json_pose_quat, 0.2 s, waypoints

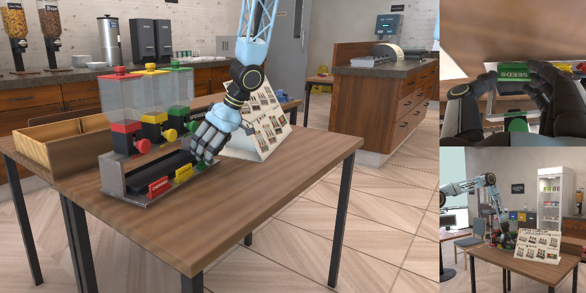R 789 148 59, 34 26 -90, -38 92 12, 65, tips 0 -42 176, 30 35 177, 0 46 178, -30 35 178. Base. Camera -1 686 409, 76 -56 -33, -59 -80 -1
{"arm": {"position": [0.789, 0.148, 0.059], "rotation": [0.196, -0.180, 0.959, 0.097], "gripper": 0.065, "thumb": [0.000, -0.042, 0.176], "index": [0.030, 0.035, 0.177], "middle": [0.000, 0.046, 0.178], "ring": [-0.030, 0.035, 0.178]}, "base": [0.000, 0.000, 0.000]}

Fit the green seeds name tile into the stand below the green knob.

{"arm": {"position": [0.789, 0.149, 0.057], "rotation": [0.176, -0.180, 0.963, 0.091], "gripper": 0.050, "thumb": [0.000, -0.036, 0.175], "index": [0.030, 0.036, 0.177], "middle": [0.000, 0.034, 0.177]}}
